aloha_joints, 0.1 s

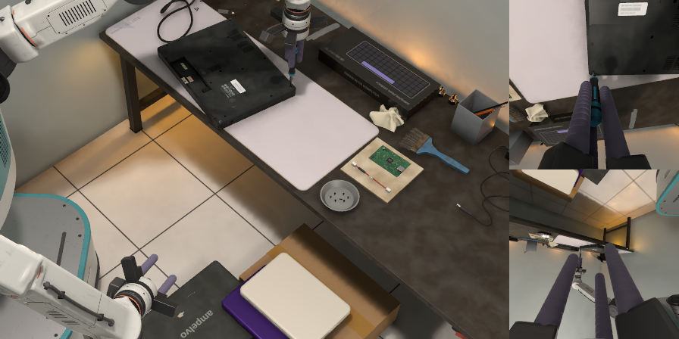R joints 157 27 -14 131 71 -52 -9, 473 -185 160, 22 79 -57, -70 -28 -66, 48. L joints 116 22 1 44 13 -84 54, 760 485 131, 0 0 -100, -72 70 0, 17. Torso joints 313. Camera 648 -1043 1582, 1 62 -78, 100 2 3
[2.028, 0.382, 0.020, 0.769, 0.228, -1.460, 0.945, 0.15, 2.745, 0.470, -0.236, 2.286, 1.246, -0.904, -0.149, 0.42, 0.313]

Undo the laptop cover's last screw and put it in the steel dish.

[2.037, 0.381, 0.019, 0.770, 0.230, -1.470, 0.949, 0.00, 2.745, 0.470, -0.236, 2.287, 1.246, -0.903, -0.150, 0.42, 0.313]
